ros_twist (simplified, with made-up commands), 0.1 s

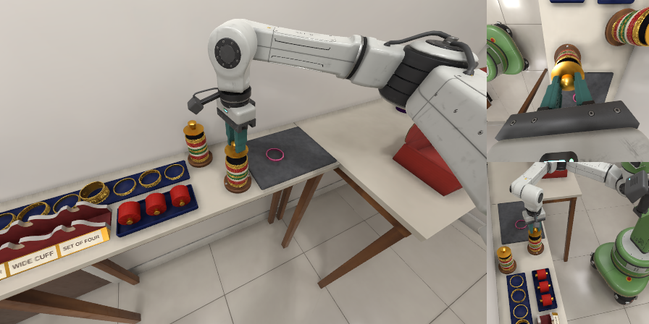R 801 -82 1068, 1 -1 -100, 100 -10 1, 27. Base. Camera 504 143 1381, 53 -45 -72, -64 -77 0

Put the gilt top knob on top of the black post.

twist: {linear: {x: -0.003, y: 0.002, z: -0.009}, angular: {x: -0.03, y: 0.02, z: 1.57}}
gripper: {position: 0.021}
cmd_vel: {linear: {x: 0.000, y: 0.000}, angular: {z: 0.00}}
